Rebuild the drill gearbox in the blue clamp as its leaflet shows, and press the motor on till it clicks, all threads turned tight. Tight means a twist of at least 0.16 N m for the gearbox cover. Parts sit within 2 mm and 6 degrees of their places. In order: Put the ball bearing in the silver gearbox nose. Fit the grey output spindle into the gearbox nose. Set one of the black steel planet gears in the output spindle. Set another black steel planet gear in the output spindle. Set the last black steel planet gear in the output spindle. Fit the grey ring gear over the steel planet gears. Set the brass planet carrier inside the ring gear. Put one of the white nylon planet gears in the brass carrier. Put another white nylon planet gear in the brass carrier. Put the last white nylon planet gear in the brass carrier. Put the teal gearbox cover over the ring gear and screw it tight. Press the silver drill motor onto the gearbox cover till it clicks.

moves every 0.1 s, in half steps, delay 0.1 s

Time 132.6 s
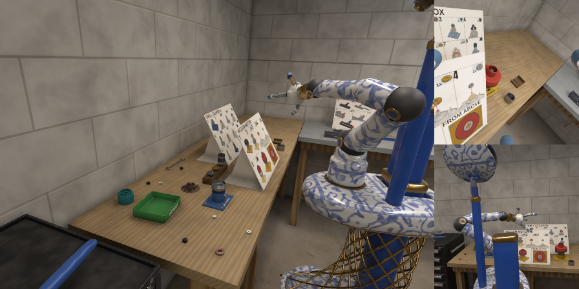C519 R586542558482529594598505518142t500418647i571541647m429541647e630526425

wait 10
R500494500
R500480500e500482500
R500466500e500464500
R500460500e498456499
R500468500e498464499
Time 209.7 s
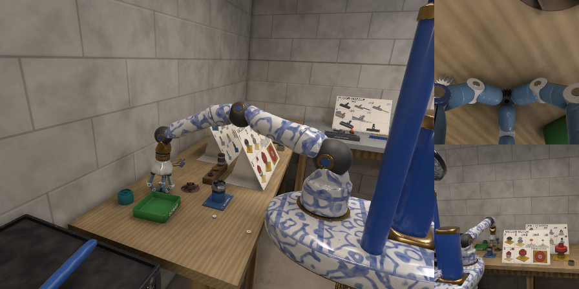C519 R446637496493600499500499400011t500486632i512507631m489507631e526547480

R512506507t500501500i498499499m501499500
R507506504499498497500t500499500i501500500m499500500
Rt500498500i501501500
Rt500498500i502501500m498501501
Rt500497500i502502500
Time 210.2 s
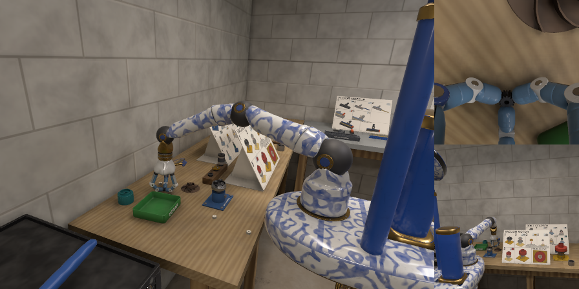C519 R448638496495600498504498400015t500484632i514508632m487507631e526548481

Ri502501500m498501500
Ri502501500
Rt500498500
hold
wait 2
R500484500501500498500
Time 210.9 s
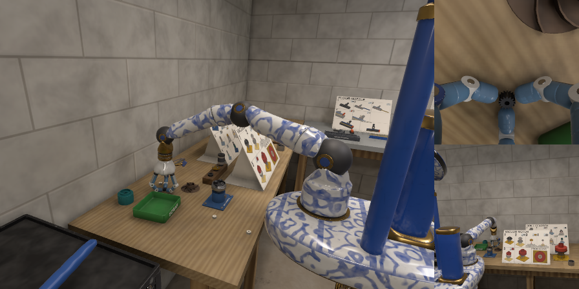C519 R448638497495600498503498400020t500481632i516509631m485508631e526548481

R500472500503500495500e498496495
R498468499504500493500m499501501
R500472500502500492500t500500501i500500501
hold
R500494500m499501501
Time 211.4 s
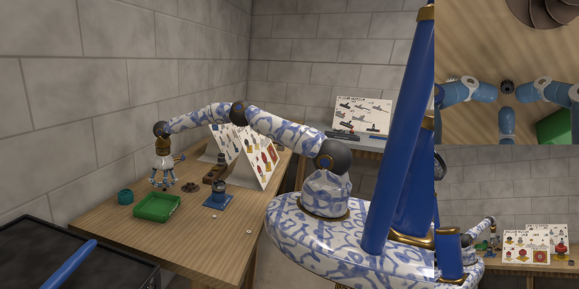C519 R448631496500600500503500400021t500481632i516509632m485509632e525547479

hold
hold
hold
R501512498
R501524498i501500500
R501526498
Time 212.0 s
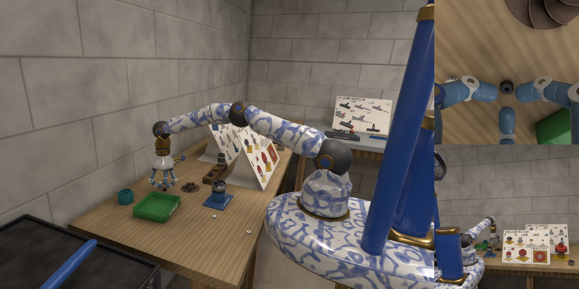C519 R448634496500600500503500400021t500481633i516509632m484510632e524548479

R500520500
hold
hold
Rt500503500i498499500m502498500
Rt500505500i496498500m504497500
Rt500505500i496498500
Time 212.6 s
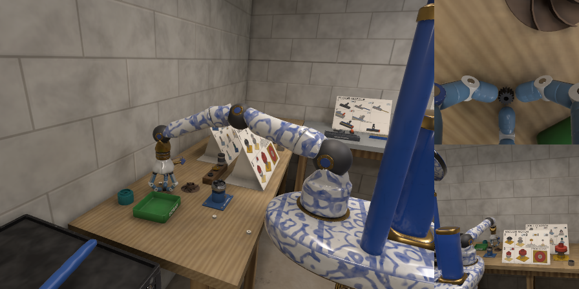C519 R448637496500600500503500400020t500483633i516509632m485509633e524549479

Rt500504500i496498500m504498500
Rt500501499i498499499m502499499
Rt500502498i496498497m505497497
Rt500502498i496498497
Rt500503499i496498498
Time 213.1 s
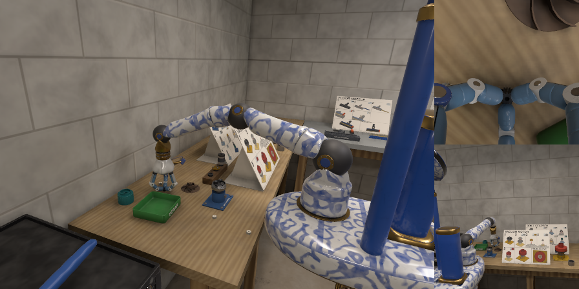C519 R448636496500600500503500400011t500487632i512507632m488506632e524549479

Rt500503498i495498497m505497497
Rt500504498i494497497
Rm506496496
Rt500505497i493496495m507496495
R501490498m508496495
R504476498500502500500t500506496i492495494m508495494
R514458496500506500500i491495494m509495494
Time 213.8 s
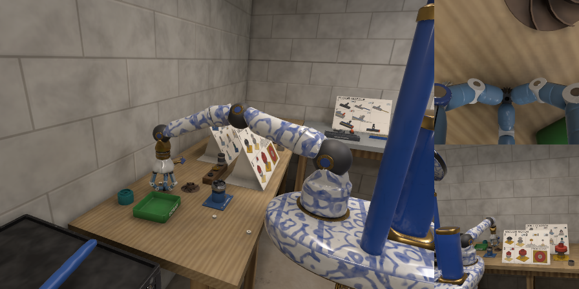C519 R449633496500600500502500400011t500487632i512507632m488506632e525548479

R525446493500510500500t500507496
R545442486500512500500
R563442478500514500500
R578446473501516498500t500506496i492495494
R586452470499518497500m508495494
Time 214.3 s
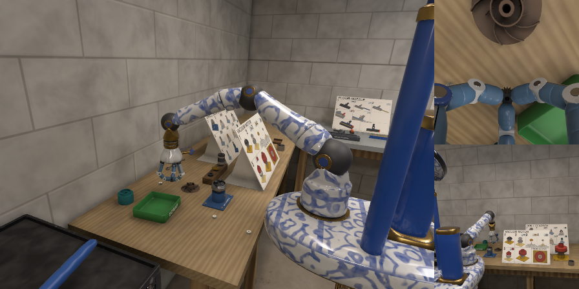C519 R461620492499600501492501400011t500487632i512507632m489506632e537527480

R589460468497520498500t500505497i493495495e571420496
R592466467498520499500m507496495e571426492
R595472466498520499500
R595476466498520496500
R595480466498520496500i493496496
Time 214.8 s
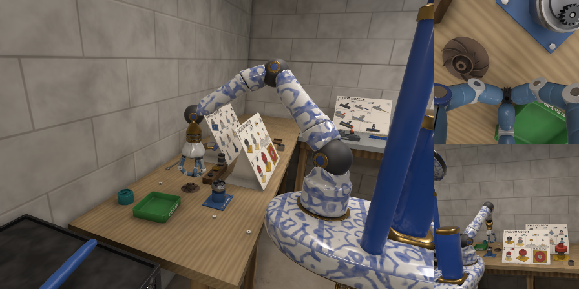C519 R485612483499600501474501403011t500487633i512507632m489506632e555507476

R592482467498518499500i494496496
R584486469498514499500m506496496
R572492474498512499500t500504497
R553498479498508499500
R538502485499506497500
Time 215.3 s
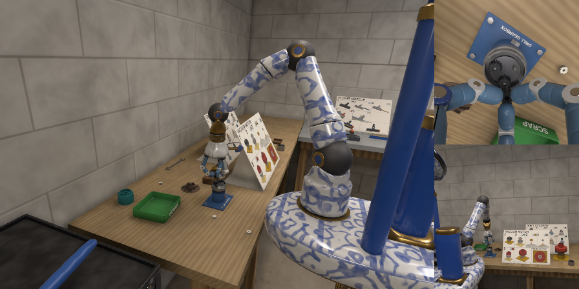C519 R505609475499600501462500407011t500487633i512507632m489506632e568495465

R520502493
hold
R502500501498500499500
hold
hold
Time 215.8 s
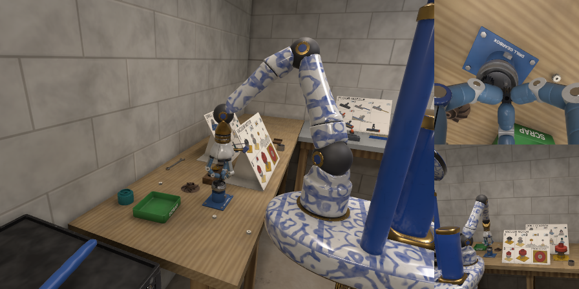C519 R508609475500600500461500408011t500487633i512506632m489506632e569494464

hold
R500502500
R500506500
R500510500
R501512503
R502512501
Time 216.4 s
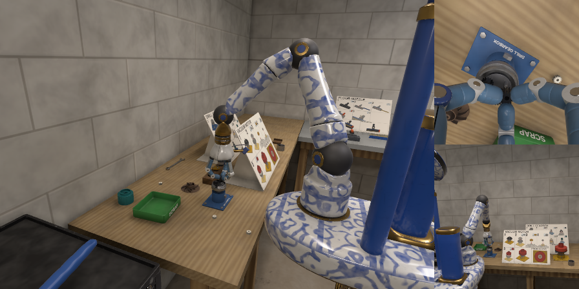C519 R508611475500600500461500408011t500487633i512506632m489506632e568495466

R500510500
R500508500
R500506500
R500506500
R500504500
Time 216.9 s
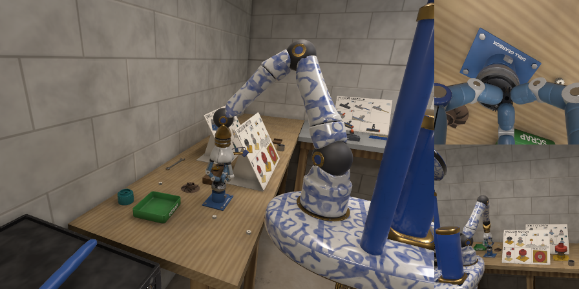C519 R508614475500600500461500408011t500487633i512506632m489506632e567496467

R500504500
R500506500
R500508500
R500506500
hold
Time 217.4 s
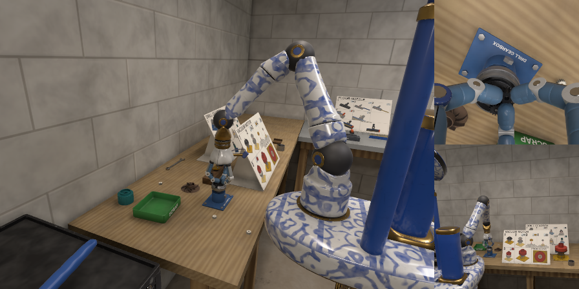C519 R508615475500600500461500408011t500487633i512506632m489506632e567496467

hold
R500500500i495497497m505497497
Rt500502499i498499499m502499499
Rt500499500i501500500m499500500
Rt500498500i501501500m499501500
Rt500497500i502501500m498501500
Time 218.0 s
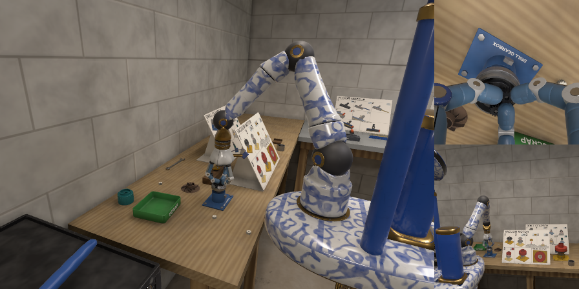C519 R508615475500600500461500408012t500486632i513507632m488506632e566497467

Rt500497500i503502500m497502500
Ri502501500
hold
Rt500499500
hold
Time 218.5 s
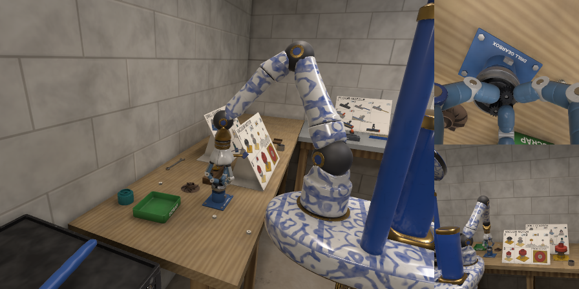C519 R508615475500600500461500408017t500483632i515508632m486508632e566496467

hold
R503480499500502500500
R508460502500506500500t500497500i502501500m497502500
R526444508500510500500t500492500i507504500m492505500
R544438516500514500500t500487500i512507500m488507500
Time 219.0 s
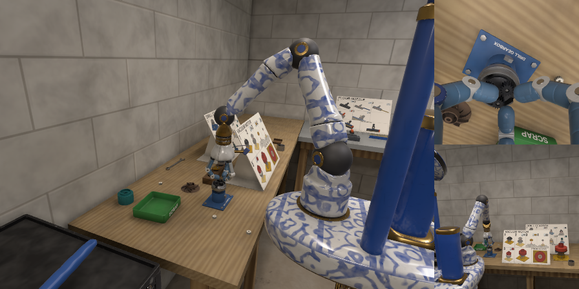C519 R510608475500600500457500410023t500480632i517509632m483510632e571493463

R567442528500518500500t500485504i515509506m485509506
R585452537498520499500t500486508i513508508m488507508
R593466548498522499500
R594478553498524499500
R593488559498526499500t500497502
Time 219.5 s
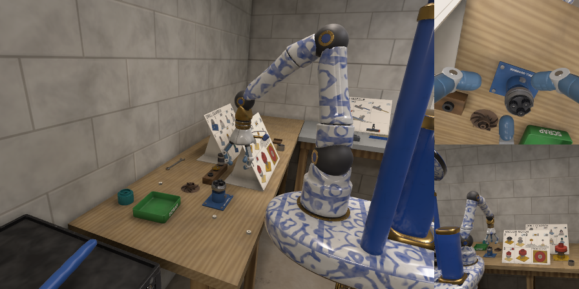C519 R531597486499600500441500419060t500462640i533519640m467519640e583485446

R593494564501528498500t500499500
R590500569501528498500t500500499
R586506572501528498500t500502499
R581510576501528498500t500501500e531510543
R579514579501530498500e535514552
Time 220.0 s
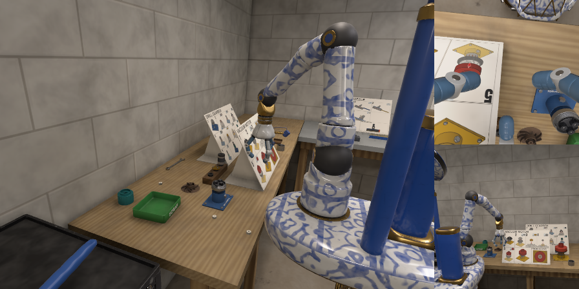C519 R554597504499600500423499436060t500462640i533519640m467519640e589486448

R577518580501530498500
R573522582501530498500
R568524587501528498500
R564526589501528498500
R560530589501528498500
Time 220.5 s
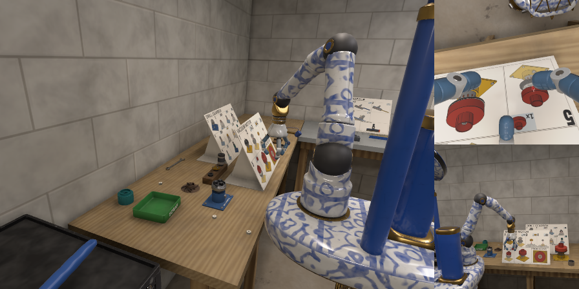C519 R573603525499600499409499459060t500462640i533519640m467519640e598492464

R557534590501528498500
R554538592504526498500
R549542592504526498500
R540542584503522499500
R530542572503518499500
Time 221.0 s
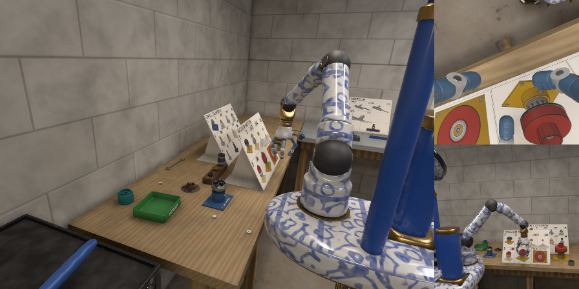C519 R588614550499600499402499482060t500462640i533519640m467519640e603505482

R521540553503514499500
R511536534501510498500
R505522516
hold
R497502501503500499500
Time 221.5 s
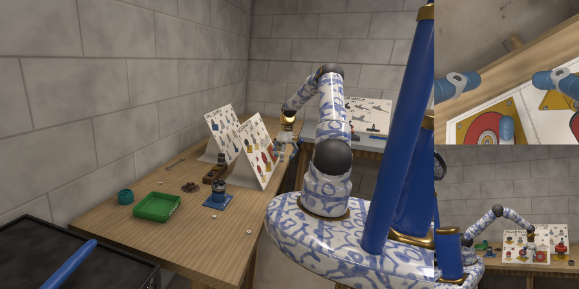C519 R591619556500600499401500488060t500462640i533519640m467519640e604512489

hold
R500500500
hold
B500496500
B500489500
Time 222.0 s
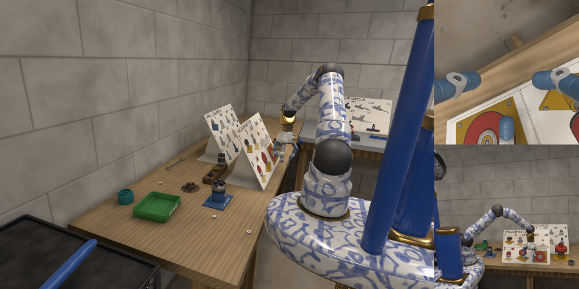C519 R591619556500600500401500488060t500462640i533519640m467519640e604512490

B500480500
B500472500
B500465500
B500460499
B500456499
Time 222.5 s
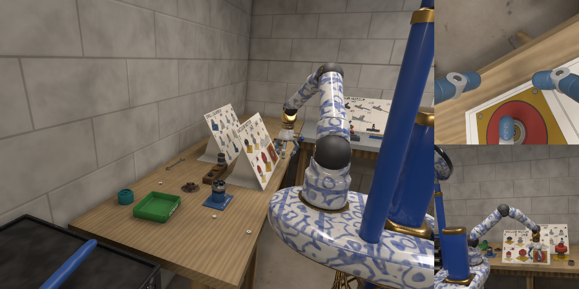C519 R597620571500600500401500488060t500462640i533519640m467519640e610512504

B499453500
B499451500
B500452500
B500454500
B500458500
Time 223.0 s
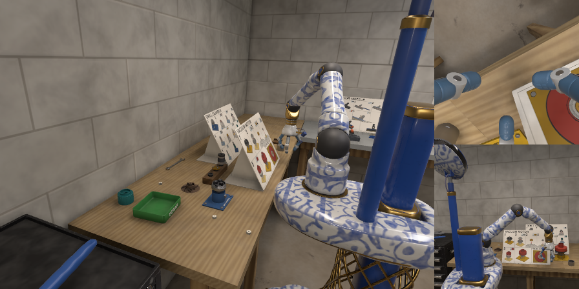C519 R607620593500600500401500489060t500462640i533519640m467519640e620512526

B500462499
B500469499
B500476500
B500484500
hold
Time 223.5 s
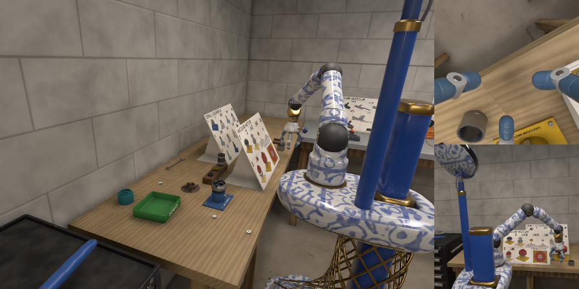C519 R614620607500600500401500489060t500462640i533519640m467519640e627512540

hold
hold
hold
hold
hold
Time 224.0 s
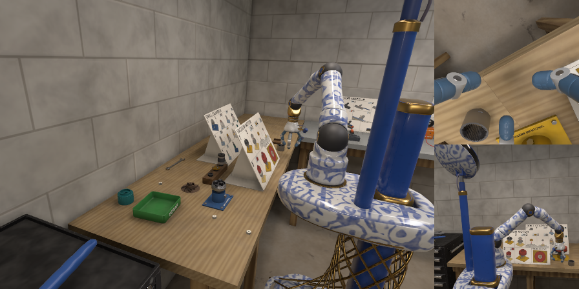C519 R614620607500600500401500489060t500462640i533519640m467519640e627512540

R499492513
R499486534
R499492555
R499500571
R499508575
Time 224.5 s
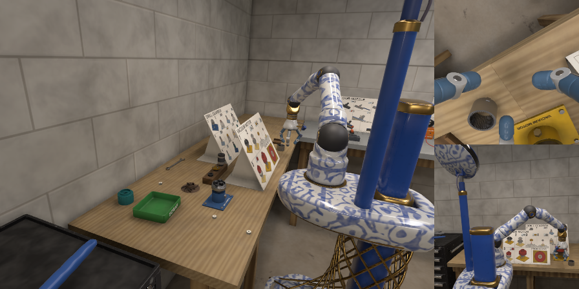C519 R614618617500600500401500489060t500462640i533519640m467519640e626519546

R498514572
R498518556
R499520538503498499500
R501514519
hold
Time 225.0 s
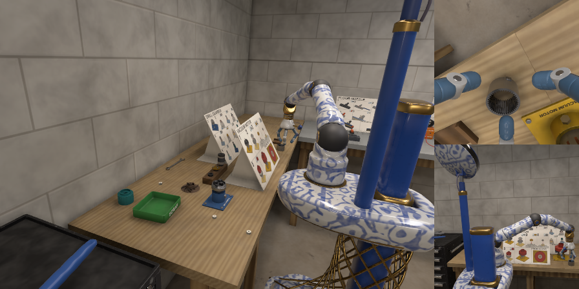C519 R614622630500600500401500488060t500462640i533519640m467519640e623532554

hold
R500498500500500500500
hold
hold
R491506511
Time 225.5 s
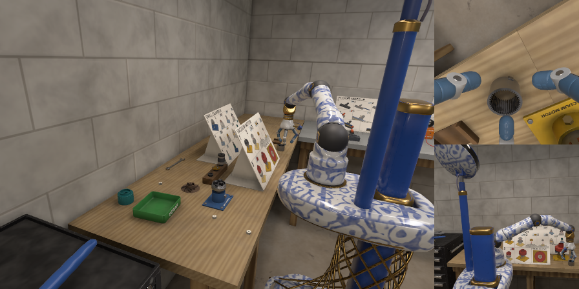C519 R614622630500600500401500488060t500462640i533519640m467519640e623532554

R483512522
R478522531
R478528531
R484534523
R493538512
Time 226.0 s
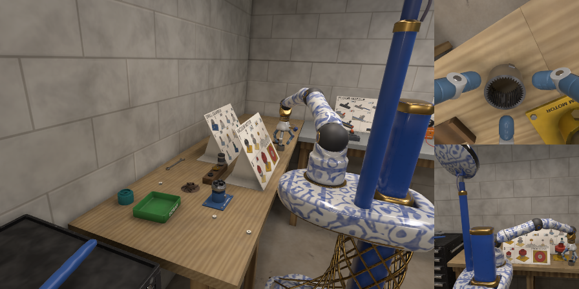C519 R609629637500600499401500488060t500462640i533519640m467519640e618544559

R498532503
R500524500
hold
hold
hold
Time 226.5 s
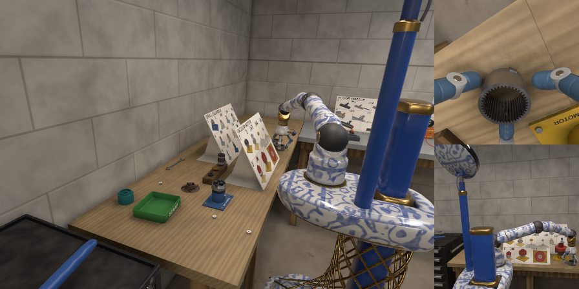C519 R609633637500600500401500488060t500462640i533519640m467519640e618547560

R500500500t500502498i498499497m502499497
Rt500507493i493496492m507496492
Rt500511493i490494493m510494493
Ri490495495m509495495
Rt500502501i497499500m499501500
Rt500501503i494497497m506497497
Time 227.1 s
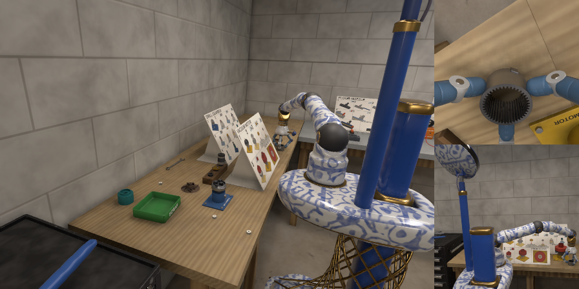C519 R609634637500600500401500488045t500469635i526515634m473515634e618547560

Rt500508499i487492492m514492492
Rt500515495i481489488m520488488
Rt500515494
Ri483491491m518491491
hold
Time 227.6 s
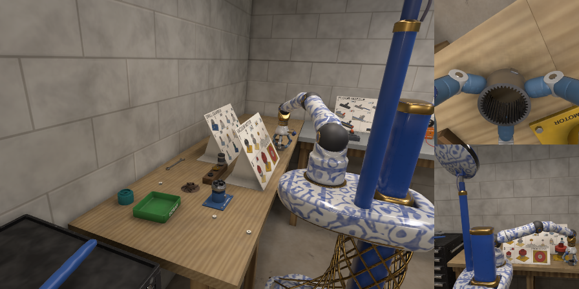C519 R609633637500600500401500488043t500469638i525514632m475514633e618547560

Rt500515493
hold
R500496500
R500486500
R498470495500502500500
R495456481500504500500
R489444462500504500500
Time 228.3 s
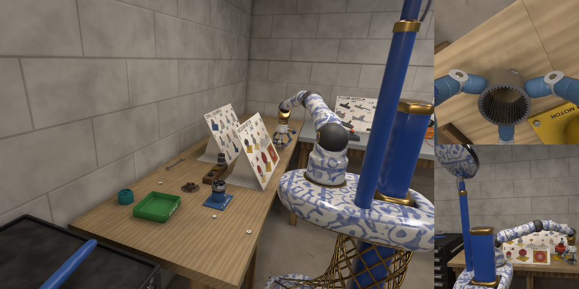C519 R608628636500600500401500489043t500469637i525514633m475514633e619541558

R482438442500506500500t500515493i483491492m517490492
R476438424500508500500
R472442411497508501500
R471448405497508501500
R467452403497508501500e498418435
